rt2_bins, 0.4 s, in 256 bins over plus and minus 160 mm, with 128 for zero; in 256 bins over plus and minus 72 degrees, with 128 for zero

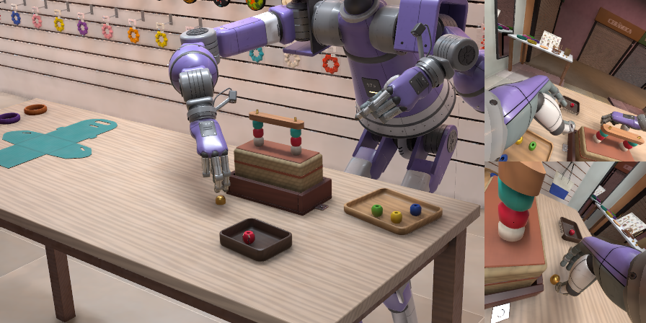R 644 -29 51, 0 1 -100, 60 80 1, 35, tips 15 22 125, 24 72 126, 6 72 126, -10 40 66. L 512 260 226, 30 -76 -57, -93 -37 0, 22, tips 15 -21 124, 15 -73 125, 6 -43 74, -10 -40 66. Base. Camera 1856 1077 736, -71 -60 -36, -63 77 -5

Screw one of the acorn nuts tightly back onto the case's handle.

0 128 128 123 128 128 129 162 128 128 128 128 128 128 128 128 128 128 128 128 128 128 128 128 128 128 197 128 128 128 128 128 128 128 128 128 128 128 128 128 128 128
